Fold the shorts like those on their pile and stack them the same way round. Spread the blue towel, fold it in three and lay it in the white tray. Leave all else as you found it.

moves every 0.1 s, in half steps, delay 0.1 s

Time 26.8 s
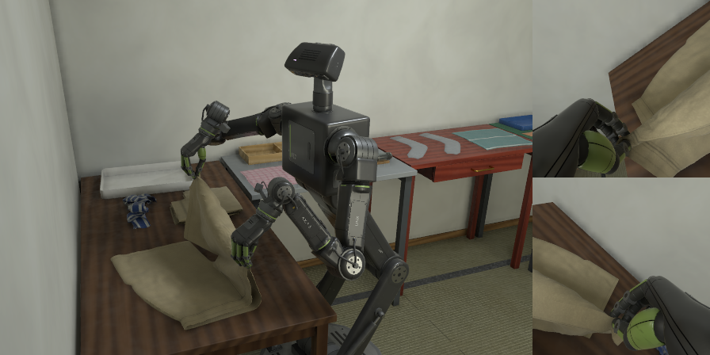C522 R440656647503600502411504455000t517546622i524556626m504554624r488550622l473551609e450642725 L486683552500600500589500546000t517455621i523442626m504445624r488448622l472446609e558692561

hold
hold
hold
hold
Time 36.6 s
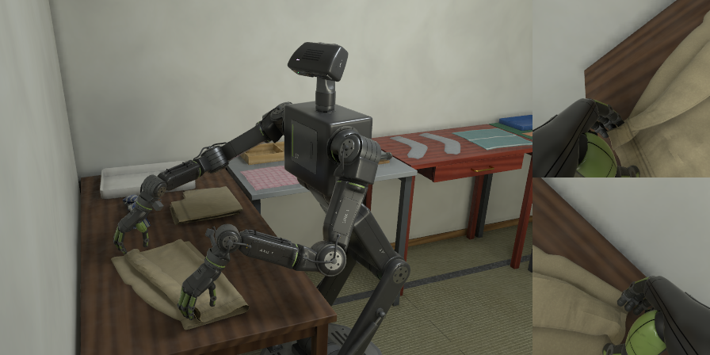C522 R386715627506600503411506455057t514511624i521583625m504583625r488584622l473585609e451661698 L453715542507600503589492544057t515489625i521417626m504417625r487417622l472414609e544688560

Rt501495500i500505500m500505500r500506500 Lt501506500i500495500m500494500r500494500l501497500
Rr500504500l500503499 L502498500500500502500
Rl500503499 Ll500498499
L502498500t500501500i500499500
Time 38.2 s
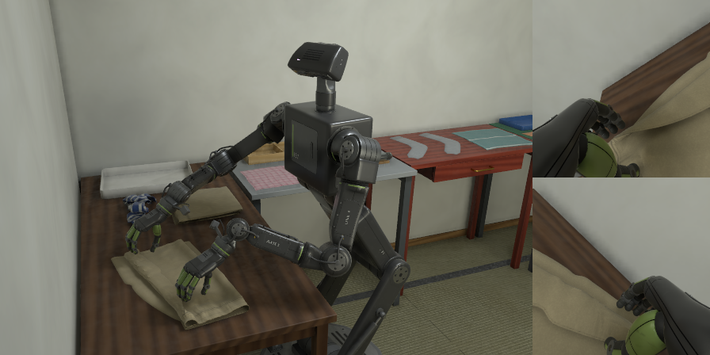C522 R398713618480597487419476446047t515518624i521578625m504583625r488581622l472583609e458668707 L446711555480597487581524553052t515486625i521419626m504418626r487419622l472418610e549692567

R529514485492494513500t500506499i500496500m500498500r500496500l500496500 L474520546492492513500t500497500i500505500m500505500r500504500l500503500e484496499
R522514488492494513500t500497500i500500501m500495500 L480520535492492513500m500505500e486496498
R517514493492492513500t500502500i500498500m500498500 L488520524492494513500e492496499
R511514496t500496501i500501500m500496500 L496518511495496507500e498498500
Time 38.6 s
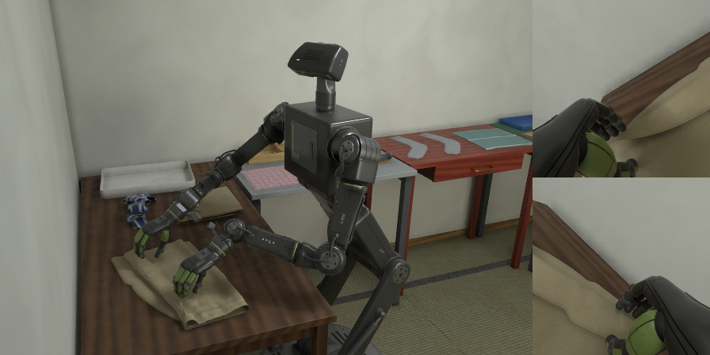C522 R403716615472594479425465444041t515521624i521575626m504578625r488577622l472579609e463673709 L440715563472594479575535556042t515481625i521424625m504424625r487423622l472421610e547692568

R504512499m500498500 L501514504
R502512500 L502512500
R502512500 L502512498
R502508500 L502510498
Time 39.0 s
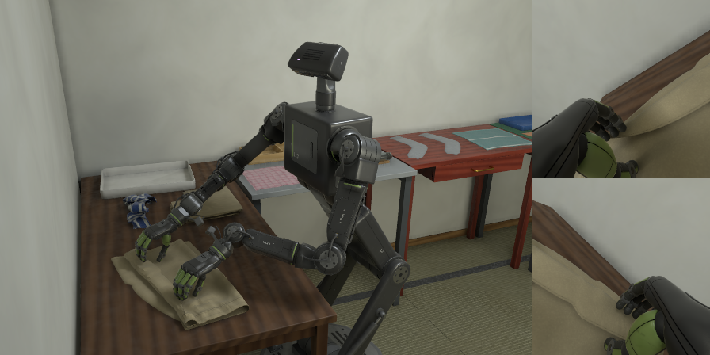C522 R403719614470593478426463443043t515518625i521576625m504576625r488577622l472578609e465675709 L440719564470593477574537556043t515482625i521424626m504424625r487424622l472421610e547692568

R502504500
Rt500499500 L502508498t500501500
R500502500
Lt500502500
Rt499498500 Lt500503500
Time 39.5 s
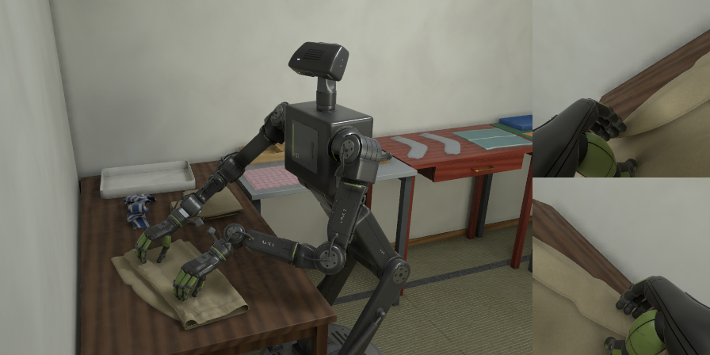C522 R403720614470593477426463443042t515519624i521576625m504576625r488577622l472578609e465675709 L440719565470593478574537556041t515480624i521424626m504424625r487424622l472421610e547692569

Lt500504500
hold
Rt499498500 Lt501505501
hold
Rt499497500 Lt501505501
Lt501505501
Lt501506501
R500496498 L502500498
R498490498t500498500i500499500r500499500 L500492498i500501500l500501500
R491488492t500499500 L493490493
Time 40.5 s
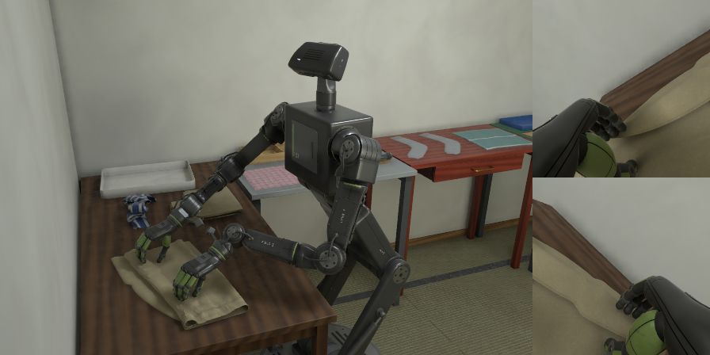C522 R403720614471593478426463443044t515517624i521576625m504576625r488577622l472578609e465675709 L440719564471593477574537556043t515482624i521424626m504424625r487424622l472421610e546692568

R482492487498500502500t500501500m500499500l500499500 L482492489500500502500t500502501m500501500r500501500
R477496482t500504500i500498500r500494500l500494500 L476496486t500494500i500502500r500506500l500506500
R475496481t500501500i500499500m500499500r500497500l500498500 L476498486500500502500t500487498i500505499m500502499
R477496482500500502500t500501500r500498500l500499500 L476498486t500496499i501500500m500501500r500502500l500501500
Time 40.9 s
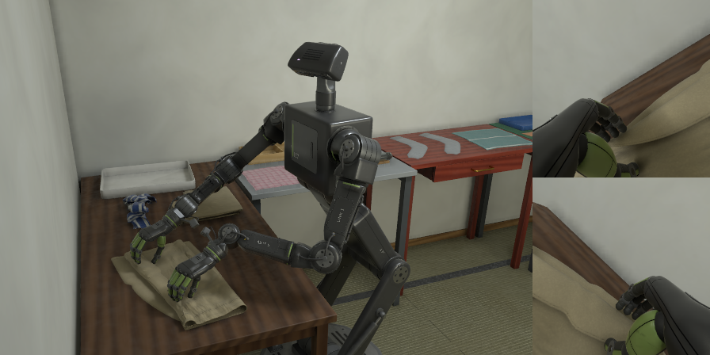C522 R399719611470593477426462444041t515519624i521574625m504575625r488573622l472575609e463675705 L435718562470593477574537556042t515483625i521426625m504425625r487427622l472425610e543691568

R477496480t500501500m500499500r500503500l500502500 L476498486498500502500i500499500r500497500l500497500
R477496482500500502500 L476496484
R475496481r500501500 L476498486500500502500t500501500
R475498481498500502500 L476498486500500502500e477488494
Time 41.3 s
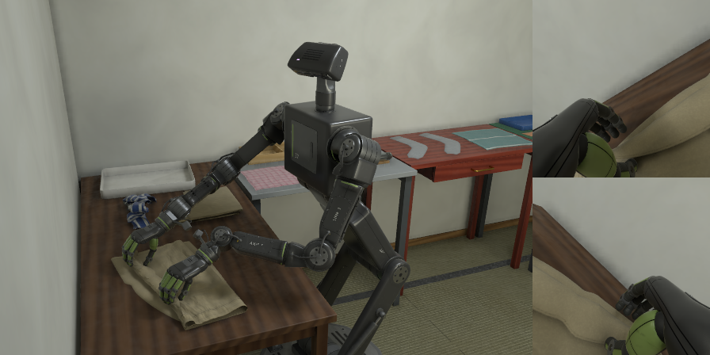C522 R393719607469592477427461444040t515519624i521574625m504574625r488575622l472576609e461673700 L430718558470592476573539556039t515480624i521426625m504426625r487426622l472424610e539689568

R475496481t500501500i500499500m500499500l500499500 L474496485i500501500m500501500r500501500e475486494
R476498484500500502500 L476498484498500502500e476486498
R477496482t500501500r500499500 L476498486t500499500l500501500e477488502
R477498482500500502500 L476498486500500502500t500496500i500501500r500506500l500506500e476488500
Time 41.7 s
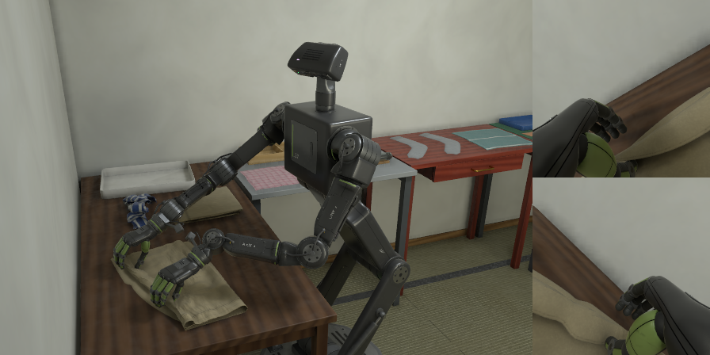C522 R387719603468592476427460444038t515520624i521573625m504573625r488574622l472576609e459672693 L424718555469592476573540555038t515480624i521427625m504427625r487426622l472424610e534686567

R477496482t500501500 L476496486500500502500t500499500m500501500r500502500l500502500
R477496482500500502500r500497500l500498500 L476496486t500498500i500502500r500505500l501505500
R475496481498500502500t500501500i500499500m500499500r500499500l500499500 L476498486500500502500t500501500i500501500r500498500l501498500
R474498483t500504500i500498500r500495500l500494500 L476498486
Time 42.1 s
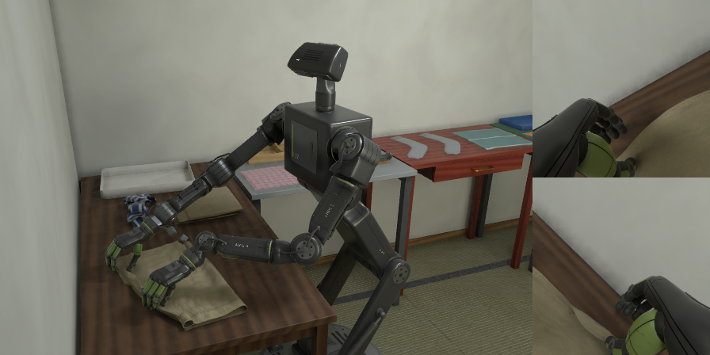C522 R381719599468591475428459444037t515521624i521573625m504573625r488572622l472575609e457669687 L418718552468591475573540555035t515478624i521429625m504428625r487431622l472429610e529684567

R477498482500500502500t500501500i500499500r500499500l500499500 L476498486500500502500t500500501m500501500
R477498482r500499500l500499500 L476496486t500499500
R477498482500500502500r500503500l500503500 L476496486498500502500t500499500
R484484487 L484484489
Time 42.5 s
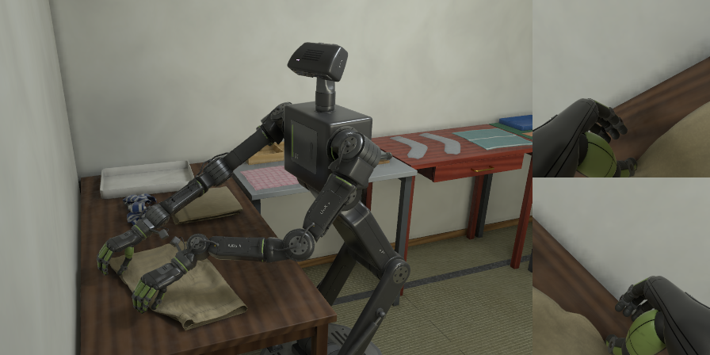C522 R375719595467591475428458444035t515522624i521571625m504572625r488570622l472572609e456666678 L412718549467591475572541555034t515478625i521429625m504428625r487428622l473426610e524680568

R495470495 L493470495
R502460502 L500460500
R502458502e486482512 L502460502
R502468500e489484506 L502472500
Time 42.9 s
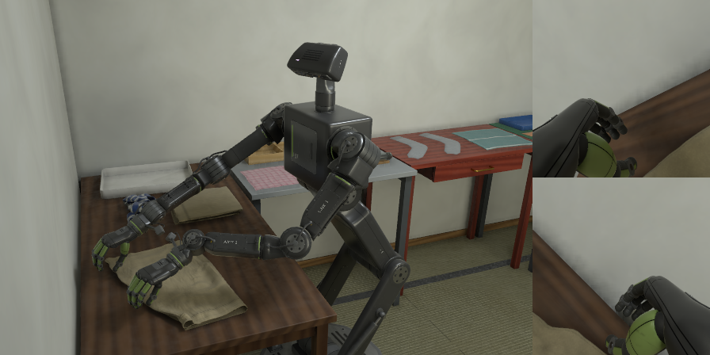C522 R373713593467591475428458444035t515522624i521572625m504572625r488572622l472574609e454663677 L410712548467591474572542555034t515478624i521429625m504428625r487428622l473426610e522678567

Re496492499
L502496498
hold
hold
hold
